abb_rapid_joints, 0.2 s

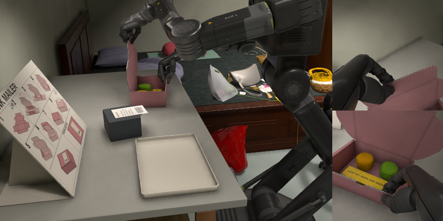R joints 2 45 -14 116 45 -55 36, 420 -227 859, 3 42 -91, 100 1 4, 0, tips 15 42 124, 22 53 125, 7 53 125, -10 43 56, -22 42 51. L joints 73 1 -68 82 28 -76 78, 563 -143 1063, 18 -34 -92, -98 -1 -19, 0, tips 16 -39 124, 24 -51 126, 7 -51 124, -10 -43 56, -22 -42 51. Torso joints 340. Base. Camera 354 1215 1333, 5 -92 -40, -100 -4 -3
T_ROB_R: MoveAbsJ [2.4,44.9,-14.3,115.9,44.6,-55.0,35.8], vmax, fine, tool0;
T_ROB_R: g_MoveTo 0.0;
T_ROB_R: Set_thumb [15.2,41.8,123.6];
T_ROB_R: Set_index [21.9,53.4,125.0];
T_ROB_R: Set_middle [6.9,53.0,124.9];
T_ROB_R: Set_ring [-10.1,42.8,56.2];
T_ROB_R: Set_little [-22.0,42.2,50.9];
T_ROB_L: MoveAbsJ [73.4,1.1,-67.8,82.1,27.7,-76.2,78.0], vmax, fine, tool0;
T_ROB_L: g_MoveTo 0.0;
T_ROB_L: Set_thumb [15.5,-39.1,123.8];
T_ROB_L: Set_index [23.9,-50.9,125.9];
T_ROB_L: Set_middle [6.9,-50.9,124.1];
T_ROB_L: Set_ring [-10.1,-43.2,55.8];
T_ROB_L: Set_little [-21.8,-41.7,51.2];
Set_torso [340.4];
Set_base [0.0,0.0,0.0];

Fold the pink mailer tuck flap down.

T_ROB_R: MoveAbsJ [1.9,44.6,-14.7,114.9,44.7,-54.7,35.6], vmax, fine, tool0;
T_ROB_R: Set_thumb [19.0,75.8,104.6];
T_ROB_R: Set_index [19.6,36.2,116.5];
T_ROB_R: Set_middle [4.4,36.2,114.8];
T_ROB_R: Set_ring [-9.9,43.1,55.2];
T_ROB_R: Set_little [-21.7,42.3,50.7];
T_ROB_L: MoveAbsJ [71.2,2.9,-71.0,88.4,18.0,-75.3,82.6], vmax, fine, tool0;
T_ROB_L: Set_thumb [19.7,-74.1,104.8];
T_ROB_L: Set_index [17.7,-30.0,116.0];
T_ROB_L: Set_middle [4.4,-37.0,115.5];
T_ROB_L: Set_ring [-10.2,-43.5,55.5];
T_ROB_L: Set_little [-21.1,-40.8,52.0];
Set_base [0.1,0.0,0.0];
